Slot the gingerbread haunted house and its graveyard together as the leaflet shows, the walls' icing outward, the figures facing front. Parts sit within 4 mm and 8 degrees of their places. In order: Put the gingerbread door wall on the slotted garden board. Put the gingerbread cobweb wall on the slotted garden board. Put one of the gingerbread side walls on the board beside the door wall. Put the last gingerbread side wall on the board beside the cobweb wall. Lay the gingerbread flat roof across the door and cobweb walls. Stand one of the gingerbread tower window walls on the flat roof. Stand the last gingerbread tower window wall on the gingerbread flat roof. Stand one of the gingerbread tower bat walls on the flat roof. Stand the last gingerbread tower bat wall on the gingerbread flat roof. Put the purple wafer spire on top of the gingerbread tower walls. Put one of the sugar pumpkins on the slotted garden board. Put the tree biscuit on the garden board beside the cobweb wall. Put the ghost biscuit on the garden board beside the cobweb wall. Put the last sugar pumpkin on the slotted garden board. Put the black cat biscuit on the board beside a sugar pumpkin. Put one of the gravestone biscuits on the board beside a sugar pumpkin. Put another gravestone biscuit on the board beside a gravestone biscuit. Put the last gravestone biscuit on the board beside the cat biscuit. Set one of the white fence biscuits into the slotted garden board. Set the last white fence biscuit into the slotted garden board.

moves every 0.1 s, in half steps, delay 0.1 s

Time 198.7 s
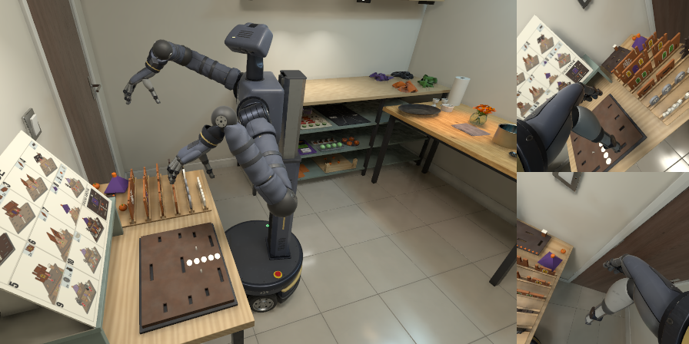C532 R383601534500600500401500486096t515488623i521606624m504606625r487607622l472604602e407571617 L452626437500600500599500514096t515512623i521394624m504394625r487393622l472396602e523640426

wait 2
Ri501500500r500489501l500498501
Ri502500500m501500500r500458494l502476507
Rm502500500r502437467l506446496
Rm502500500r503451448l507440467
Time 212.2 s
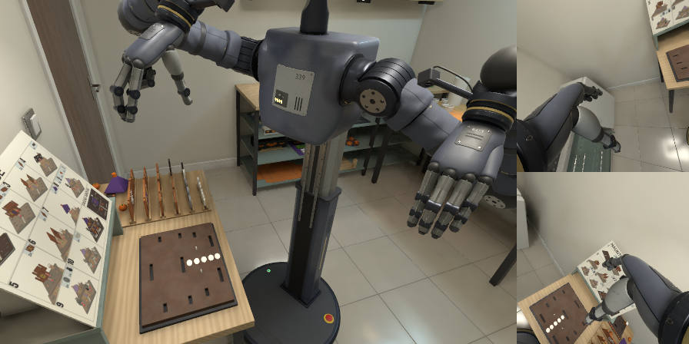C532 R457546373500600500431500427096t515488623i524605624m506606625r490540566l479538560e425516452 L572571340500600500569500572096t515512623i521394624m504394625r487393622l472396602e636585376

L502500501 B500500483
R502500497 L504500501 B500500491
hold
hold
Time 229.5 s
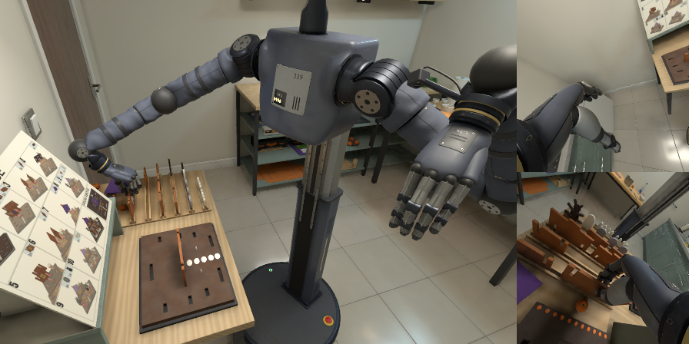C532 R386662460500600500594500535005t515537625i523557625m506557625r490541566l478539559e420585492 L567571339500600500572500569096t515512623i521394624m504394625r487393622l472396602e631585371

Rt501507497i500499499m500499498r500500499l501500499
Rt502513495i499497498m500497497r500500497l501500497
Rt502513495i498494498m499494497
R500496500t501512496r500500497l501500497
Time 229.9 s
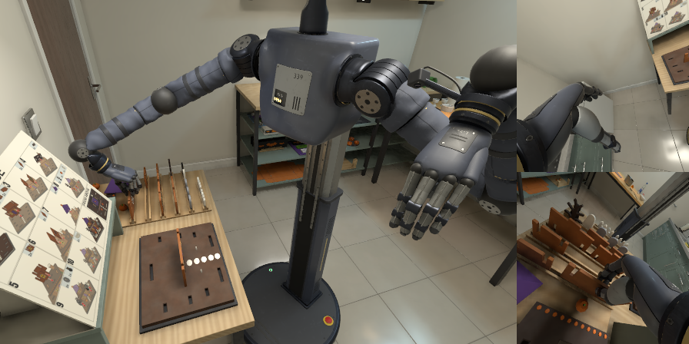C532 R386662460500600500594500535003t515539624i524557625m506557625r490541564l479539558e420585492 L567571339500600500572500569096t515512623i521394624m504394625r487393622l472396602e631585371

R500482500t501511496r500500497l501501497
R501464498500502500500
R508438493500512500500r500500497l500500498e488474539
R517416485500522500500l500500498
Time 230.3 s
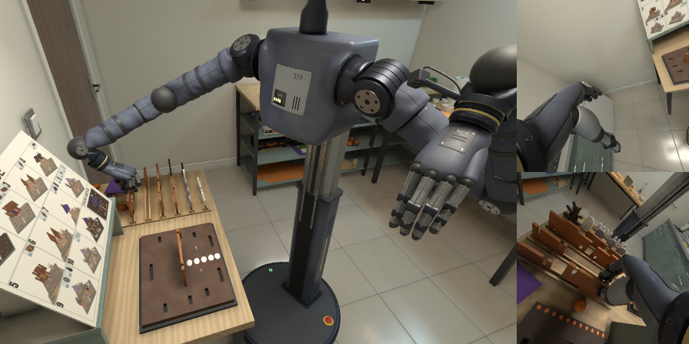C532 R386658460499600500594500534003t515539624i523557625m506557625r490541561l479540554e419584494 L567571339500600500572500569096t515512623i521394624m504394625r487393622l472396602e631585371

R529400472500540500500r500501497
R540394458498556499500
R547398453498564499500l500501499
R548412454501566498500r499501499
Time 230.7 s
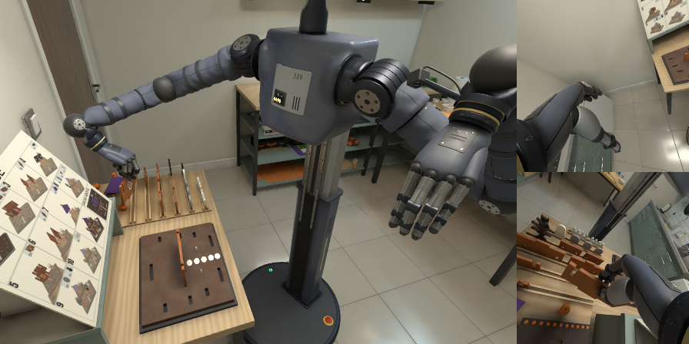C532 R392638454499600500600501507003t515539624i523557625m506557625r490541558l479540552e418578506 L567571339500600500572500569096t515512623i521394624m504394625r487393622l472396602e631585371

R547440453500566497500
R548468451498564499500e509492545
R548488451498566499500r500501499l500501499
R547498453498566499500
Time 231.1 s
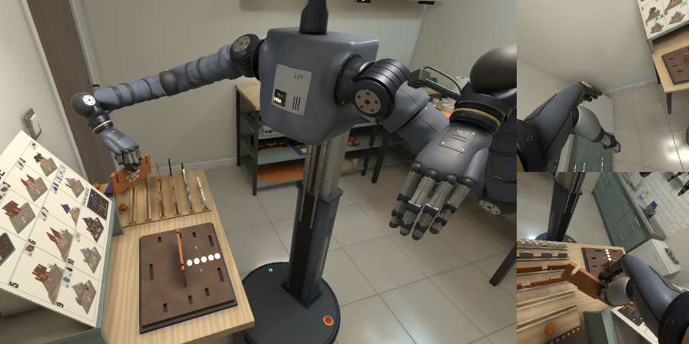C532 R402624444499600501592501460003t515539624i523557625m506557625r490542557l479541552e419576516 L567571339500600500572500569096t515512623i521394624m504394625r487393622l472396602e631585371

R547504453498566499500
R548510451498566499500
R545518451497566500500
R542524449499566502500
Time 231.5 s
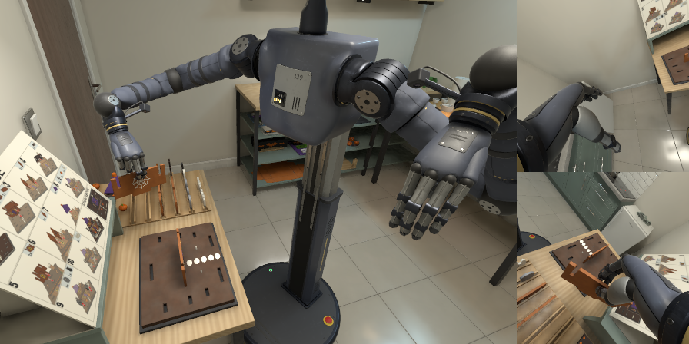C532 R412625434500600502562501421003t515539624i523557625m506557625r490543556l478542551e422576524 L567571339500600500572500569096t515512623i521394624m504394625r487393622l472396602e631585371

R533528447499566502500
R524528443497564500500
R518528441497564500500
R515528438499566502500
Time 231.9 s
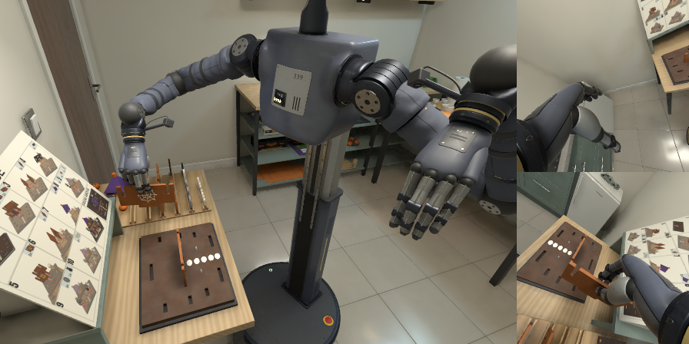C532 R420631421500600501512501401003t515539624i523557625m506557625r490543556l478542551e424582522 L567571339500600500572500569096t515512623i521394624m504394625r487393622l472396602e631585371

R515530438499566502500
R515532438499566502500
R515534438499566502500
R513536437499566502500
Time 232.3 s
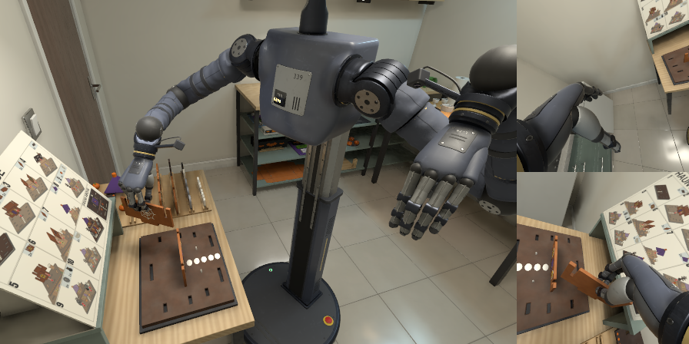C532 R423637410501600501470501405003t515539624i523557625m506557625r490543556l478542551e426591513 L567571339500600500572500569096t515512623i521394624m504394625r487393622l472396602e631585371

R512540439500564503500
R514540440500564503500
R515540441500564503500
R514538445500558503500
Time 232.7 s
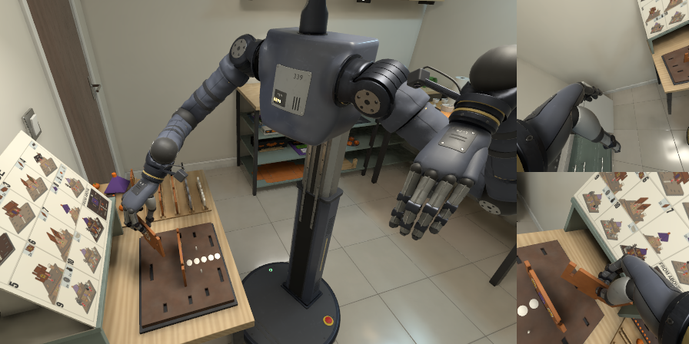C532 R426645397501600500429501430003t515539624i523557625m506557625r490543556l478542551e436606495 L567571339500600500572500569096t515512623i521394624m504394625r487393622l472396602e631585371

R511532456502546501500e542522423
R509530469502534501500e531510443
R503530482500522503500i499493497m500495498
R503528492
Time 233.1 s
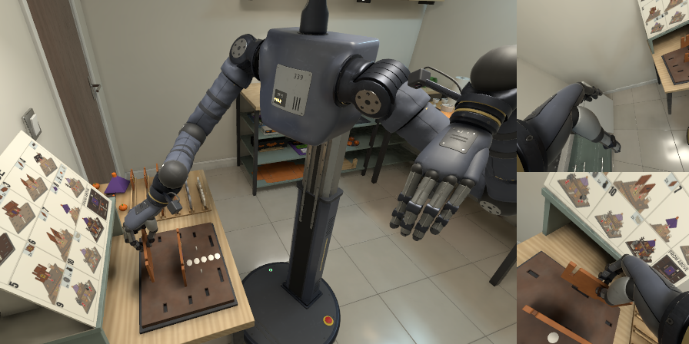C532 R428652387501600500409501459003t515539624i523557625m506557625r490543556l478542551e445611478 L567571339500600500572500569096t515512623i521394624m504394625r487393622l472396602e631585371

R501516498500504500500
hold
hold
R500500500
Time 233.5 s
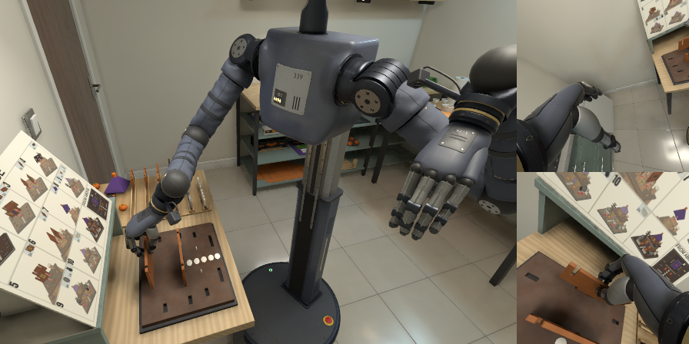C532 R429656386500600500407500464003t515539624i523556625m506557625r490543556l478542551e447612476 L567571339500600500572500569096t515512623i521394624m504394625r487393622l472396602e631585371

R500504500499500504500
R500510500498502509500
R501512498497502508500
R501510498498502506500
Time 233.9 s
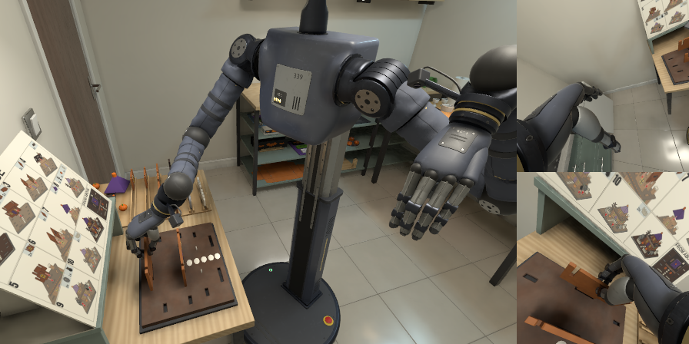C532 R428657386497600499406497465003t515539624i523556625m506557625r490543556l478542551e448613476 L567571339500600500572500569096t515512623i521394624m504394625r487393622l472396602e631585371

R500510500
R500510500
R502512501
R500512503
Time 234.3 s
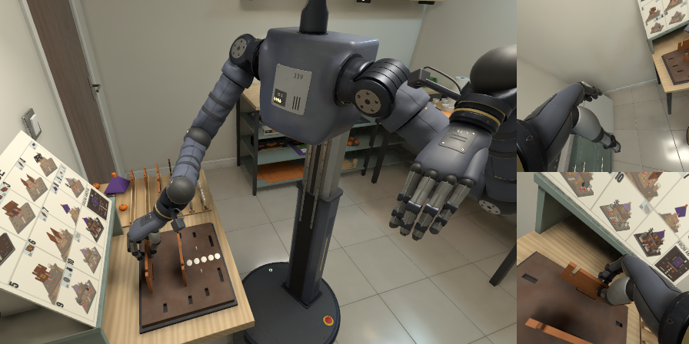C532 R428659385495600499406495465002t515539624i523556625m506557625r490543556l478542551e449614476 L567571339500600500572500569096t515512623i521394624m504394625r487393622l472396602e631585371

R499512502
R500510500
R500506500
R500502500
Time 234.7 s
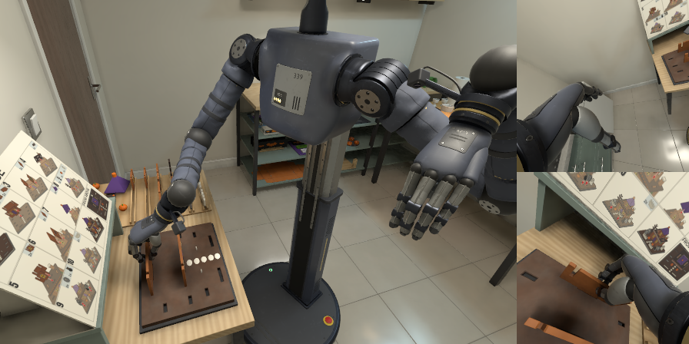C532 R428662386495600499406495465002t515539624i523556625m506557625r490543556l478542551e450614476 L567571339500600500572500569096t515512623i521394624m504394625r487393622l472396602e631585371

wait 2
Rt501506498i499497499m500497499
R500504500t500501500i500499500m500499500
R500502500t500499500i500501500m500501500
Rt500498500i500503500m500503500
R500498500t500497500i500504500m500504500
R500490500t500492500i500507500m500507500r500499502l500499501
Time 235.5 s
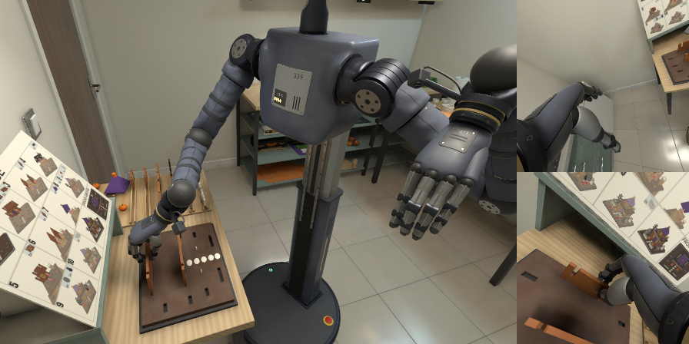C532 R428662386495600499406495465006t514537624i523558625m506558625r490543556l478542551e450614476 L567571339500600500572500569096t515512623i521394624m504394625r487393622l472396602e631585371

R500474500i500505500m500505500l500499504
R498460506t501494500r500498506l500499503
R493446532m500501500r500499504l501499505e474490528
R485440565500500497500i500501500l500500503
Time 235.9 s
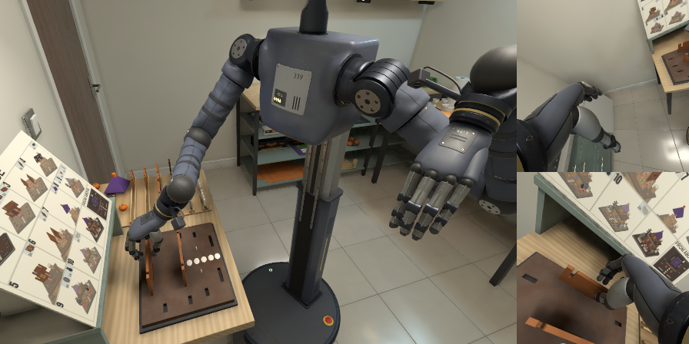C532 R428657386495600499406494465020t514530624i523564625m506565625r490541559l478540554e449614477 L567571339500600500572500569096t515512623i521394624m504394625r487393622l472396602e631585371

R478458600r500500502l500500503
R473484626502500497500r500500502
R470498636502500497500r500500502
R472502635r500500502l501500501e480460637
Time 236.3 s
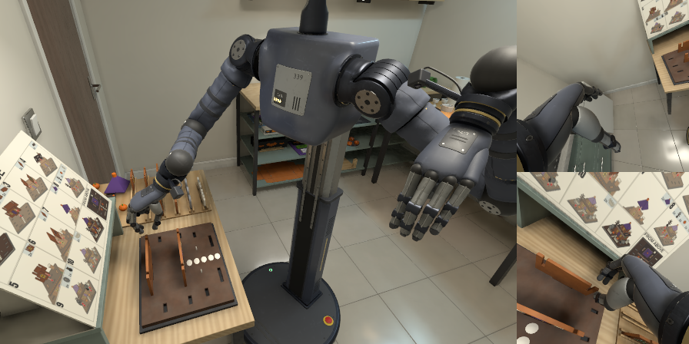C532 R424648406496600499406496465022t515528624i523565625m506565625r490541563l478540558e443612496 L567571339500600500572500569096t515512623i521394624m504394625r487393622l472396602e631585371

R473504633502500497500r500500502
R471506632
R471506632502500497500l500499501
R473506633
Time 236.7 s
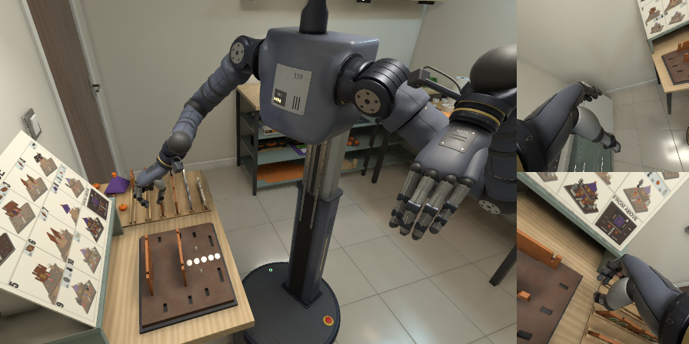C532 R418649435498600500406498465022t515528624i523565625m506565625r490541565l479540559e439601525 L567571339500600500572500569096t515512623i521394624m504394625r487393622l472396602e631585371

R475510624500500497500e490382601
R478516607500500497500e488386571
R486526567
R492534529
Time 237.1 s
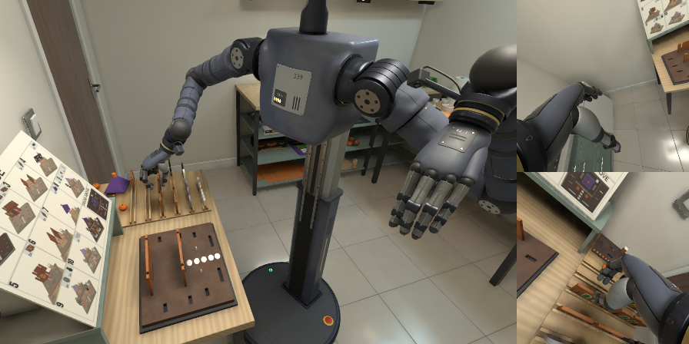C532 R412652464500600500406500465022t515528624i523565625m506565625r490541565l478539559e438574549 L567571339500600500572500569096t515512623i521394624m504394625r487393622l472396602e631585371

R497524508
R499508502
hold
hold
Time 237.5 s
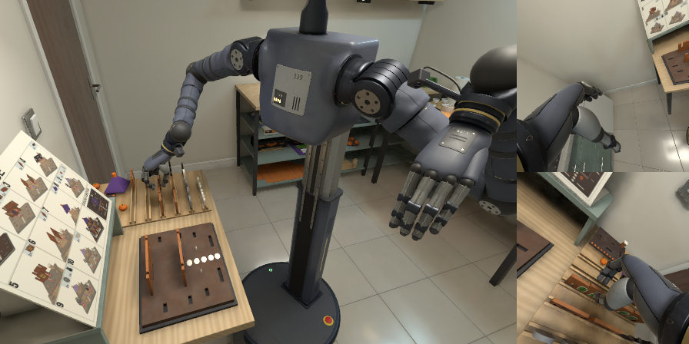C532 R412656465500600500406500465022t515528624i523565625m506565625r490541565l478539559e438575549 L567571339500600500572500569096t515512623i521394624m504394625r487393622l472396602e631585371

R500500500501500498500
R500502500t500504500i500497500m500496500
R500512500t500505500m500495500
R500524500i500496500m500495500
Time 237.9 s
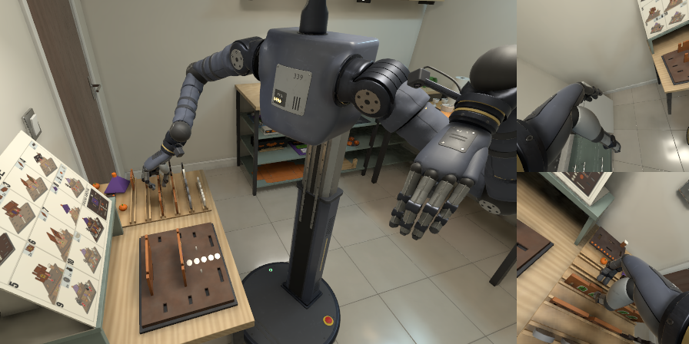C532 R412656465501600500406501465020t515529624i523565625m506564625r490541565l478539559e438575549 L567571339500600500572500569096t515512623i521394624m504394625r487393622l472396602e631585371

R500530500t500504500i500496500m500495500
R502532501t500504500i500496500m500495500
R502524501t500504500i500496500m500495500
R500514500t500504500i500496500m500495500
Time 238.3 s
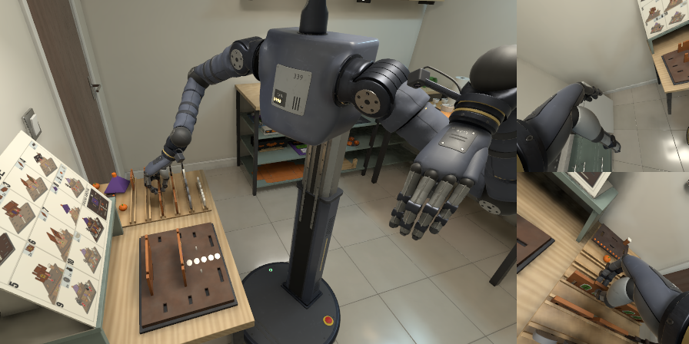C532 R412662465501600500406501465009t515535624i523559625m506557625r490541565l478539559e440580548 L567571339500600500572500569096t515512623i521394624m504394625r487393622l472396602e631585371

Rt500499500i500496500m501500500
R500504500i500496500m500501499
Ri500496500
Rt500504499i500500499m500498500
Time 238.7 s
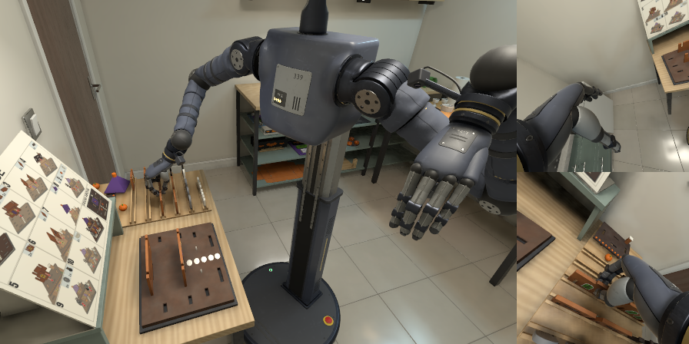C532 R412664465501600500406501465006t515534625i524555625m506556625r490541565l478539559e441581547 L567571339500600500572500569096t515512623i521394624m504394625r487393622l472396602e631585371

Rt501510498i500499499m500495499r500500499l501500499
Rt501514496i499496498m500493498r500500497l501500497
Rt501513496i499494498m499493497
Ri498493498r500500497l501500497
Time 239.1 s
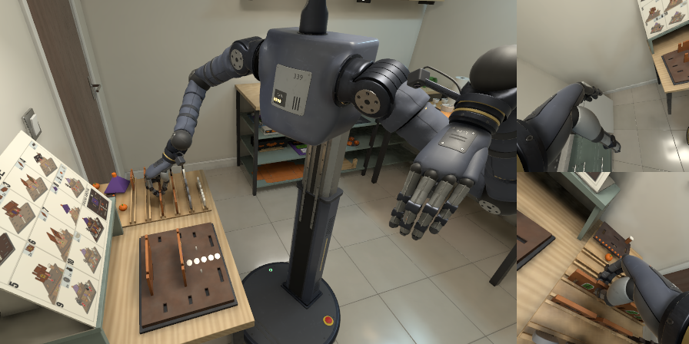C532 R412664465501600500406501465003t515537624i524555625m507555626r490541563l479539557e441581547 L567571339500600500572500569096t515512623i521394624m504394625r487393622l472396602e631585371

Rr500500497
Rt501513496l501501498
Rr500500497l500500498
R500498500
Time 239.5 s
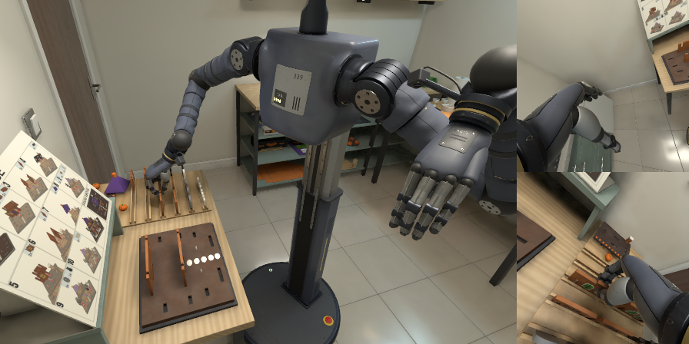C532 R412664465501600500406501465003t515537624i523554625m506554625r490540560l479540555e441581547 L567571339500600500572500569096t515512623i521394624m504394625r487393622l472396602e631585371

R500486500r500501497l500500498
R501468498
R504448488500492500500
R511432473500480500500r499501499l500501499
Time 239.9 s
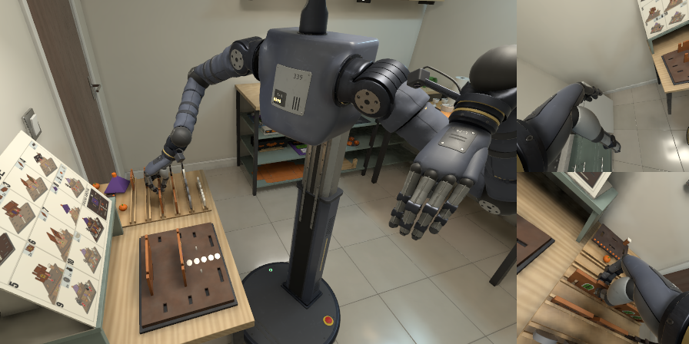C532 R412660465501600500406501465002t515537624i523555625m506554625r490541557l479540552e440579548 L567571339500600500572500569096t515512623i521394624m504394625r487393622l472396602e631585371

R516440449500462500500
R525458428500448500500
R528470418500440500500r500501499l500501499
R529476416500438500500
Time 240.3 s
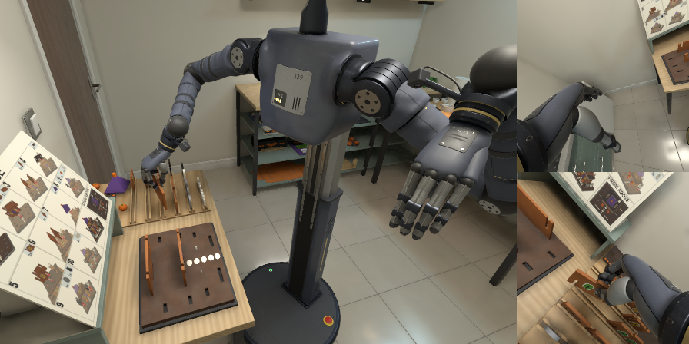C532 R417648451500600501426501433002t515537624i523555625m506554625r490542556l478541551e435577545 L567571339500600500572500569096t515512623i521394624m504394625r487393622l472396602e631585371

R529476416498438499500
R529476416498438499500
R529476416500438500500
R529476416500438500500
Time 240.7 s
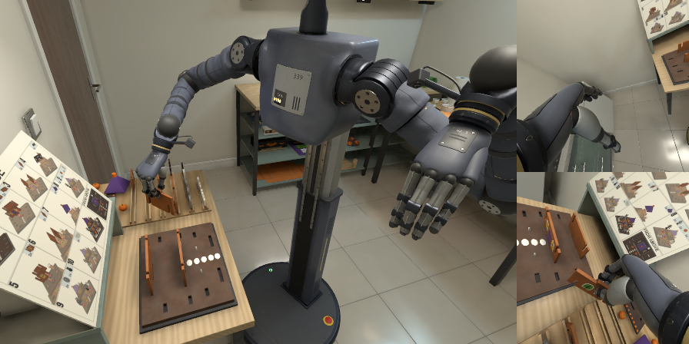C532 R423643435500600501458501409002t515537624i523555625m506554625r490543556l478541551e432581538 L567571339500600500572500569096t515512623i521394624m504394625r487393622l472396602e631585371

R528474418498438499500
R528476418498438499500
R527478422500440500500
R526480427500444500500
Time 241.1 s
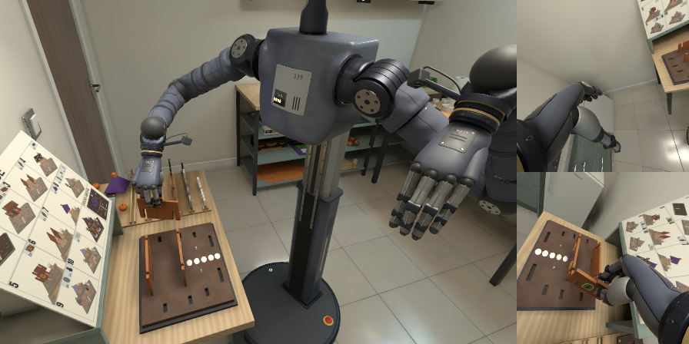C532 R430637415500600501509501400002t515537624i523555625m506554625r490543556l478541551e425586517 L567571339500600500572500569096t515512623i521394624m504394625r487393622l472396602e631585371

R521488440498456499500
R516498457498468499500
R510512477500480500500
R503520492
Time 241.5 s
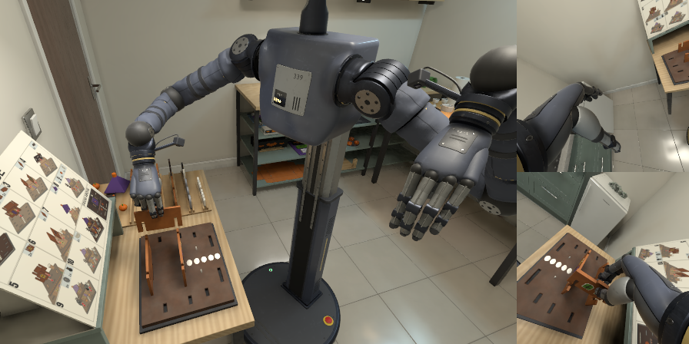C532 R433636405500600501534501406002t515537624i523555625m506554625r490543556l478541551e423588507 L567571339500600500572500569096t515512623i521394624m504394625r487393622l472396602e631585371

R500516500
hold
hold
hold
R500502500500498500500
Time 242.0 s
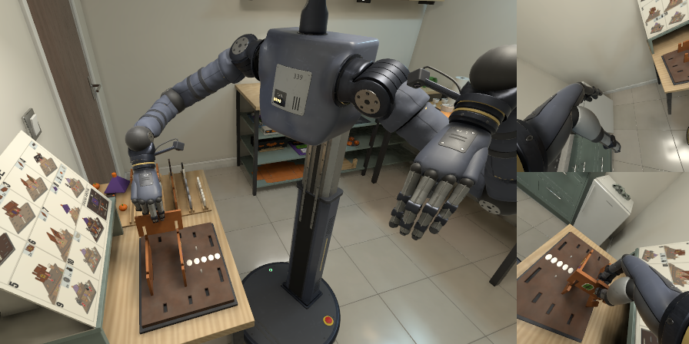C532 R433639404500600501535501406002t515537624i523555625m506554625r490543556l478541551e423589505 L567571339500600500572500569096t515512623i521394624m504394625r487393622l472396602e631585371

R500506500
R500510500498498499500
R499512502498498499500
R499512502
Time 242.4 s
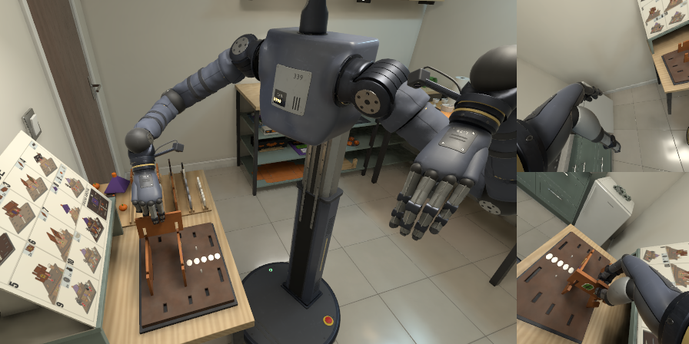C532 R433641404501600500537500407002t515537624i523555625m506554625r490543556l478541551e424590505 L567571339500600500572500569096t515512623i521394624m504394625r487393622l472396602e631585371

R500512500t501512496m500493496
R500510500
R500510500
R500510500
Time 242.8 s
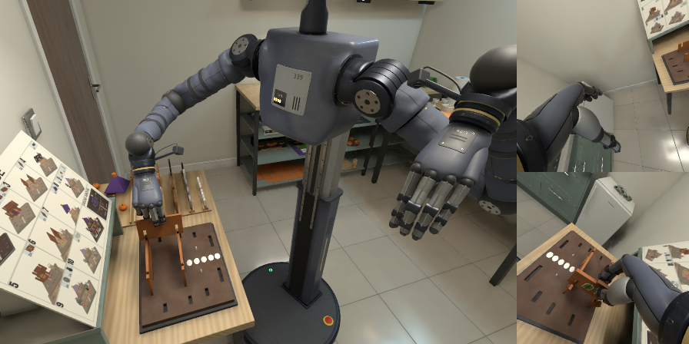C532 R433643404501600500537500407002t515537624i523555625m507554625r490543556l478541551e424591505 L567571339500600500572500569096t515512623i521394624m504394625r487393622l472396602e631585371

R500512500
R500512500
R500510500
R500510500
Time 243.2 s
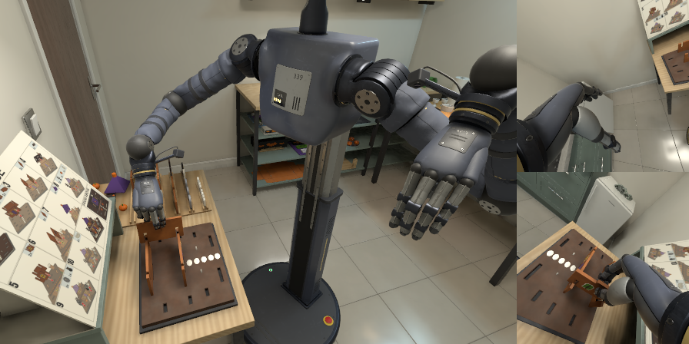C532 R433646404501600500537500407002t515537624i523555625m507554625r490543556l478541551e425592505 L567571339500600500572500569096t515512623i521394624m504394625r487393622l472396602e631585371

R500512500
R500512500
R500510500
R500510500
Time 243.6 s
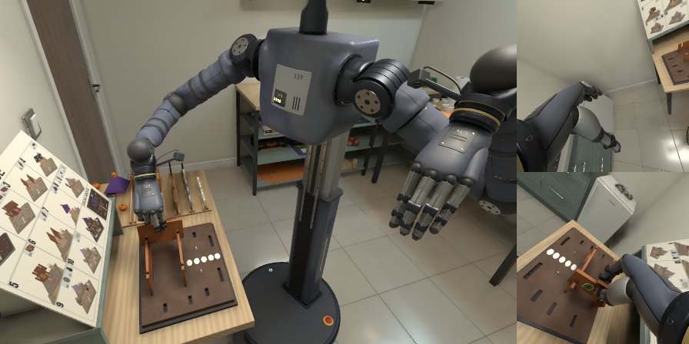C532 R433648404501600500537500407002t515537624i523555625m507554625r490543556l478541551e425593504 L567571339500600500572500569096t515512623i521394624m504394625r487393622l472396602e631585371

R500510500
R500510500
R500510500e498496499
R500512500
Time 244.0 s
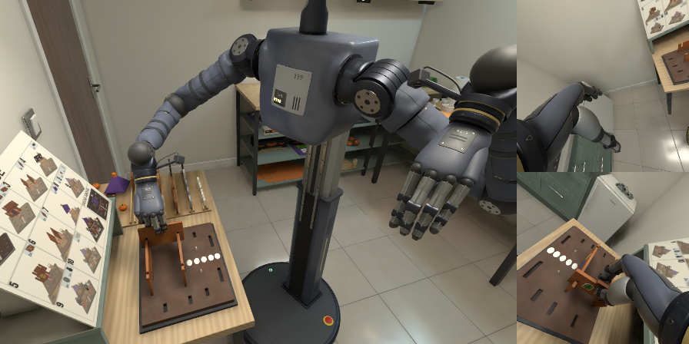C532 R433651404501600500537500407002t515537624i523555625m507554625r490543556l478541551e426593504 L567571339500600500572500569096t515512623i521394624m504394625r487393622l472396602e631585371

R499512502
R502512501
R500510500
R500510500
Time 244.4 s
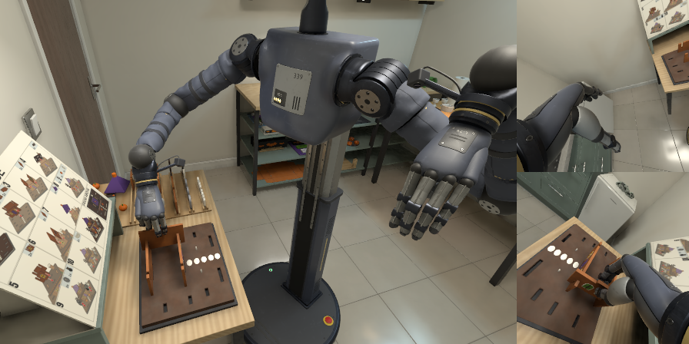C532 R433653404501600500537500407002t515537624i523555625m507554625r490543556l478541551e426593504 L567571339500600500572500569096t515512623i521394624m504394625r487393622l472396602e631585371

R500510500
R500512500
R500512500
R502510501
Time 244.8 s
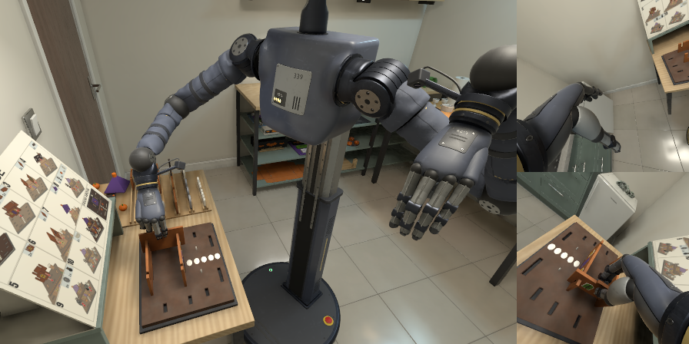C532 R433656404501600500537500407002t515537624i523555625m507554625r490543556l478541551e427594504 L567571339500600500572500569096t515512623i521394624m504394625r487393622l472396602e631585371

R502510501
R500512500
R500512500
R500510500
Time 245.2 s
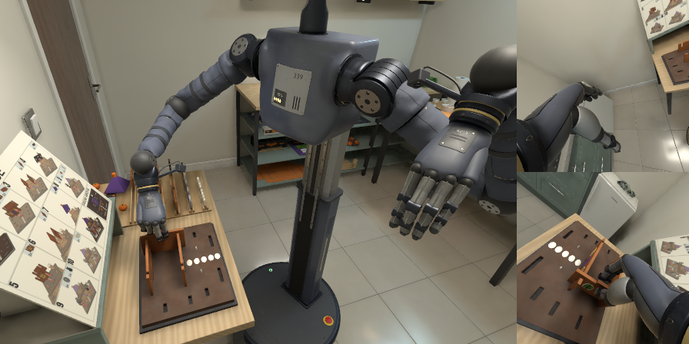C532 R433659404501600500537500407002t515537624i523555625m507554625r490543556l478541551e428596503 L567571339500600500572500569096t515512623i521394624m504394625r487393622l472396602e631585371

R500510500
R500510500
R500508500
hold
